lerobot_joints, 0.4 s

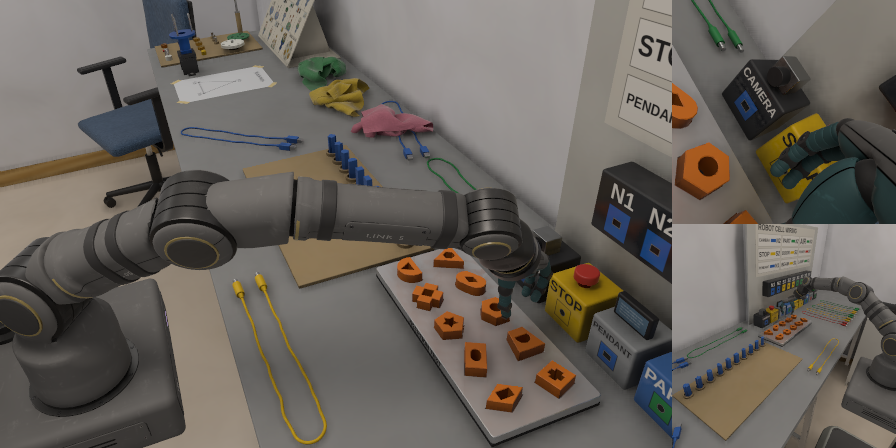R joints 34 57 21 47 10 52 -49, 649 -183 89, -1 1 -100, 95 32 0, 41, tips 13 12 105, 20 66 105, 6 66 105. Torso joints 525. Base. Camera 248 -658 635, 25 79 -56, 94 -35 -7
{"j1.pos": 34.1, "j2.pos": 56.5, "j3.pos": 21.4, "j4.pos": 46.8, "j5.pos": 9.7, "j6.pos": 51.8, "j7.pos": -48.6, "grip.pos": 51, "thumb_x.pos": 12.6, "thumb_y.pos": 12.2, "thumb_z.pos": 104.7, "index_x.pos": 20.2, "index_y.pos": 65.5, "index_z.pos": 105.2, "middle_x.pos": 5.7, "middle_y.pos": 66.1, "middle_z.pos": 105.5, "t1.pos": 525.1, "forward.pos": 0.0, "left.pos": 0.0, "turn_left.pos": 0.0}

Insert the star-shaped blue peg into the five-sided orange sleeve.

{"j1.pos": 34.0, "j2.pos": 56.7, "j3.pos": 21.3, "j4.pos": 46.6, "j5.pos": 9.7, "j6.pos": 51.9, "j7.pos": -48.6, "grip.pos": 52, "thumb_x.pos": 12.7, "thumb_y.pos": 11.4, "thumb_z.pos": 104.7, "index_x.pos": 20.2, "index_y.pos": 65.5, "index_z.pos": 105.2, "middle_x.pos": 5.6, "middle_y.pos": 66.6, "middle_z.pos": 105.4, "t1.pos": 525.1, "forward.pos": -1.0, "left.pos": 113.2, "turn_left.pos": 0.1}
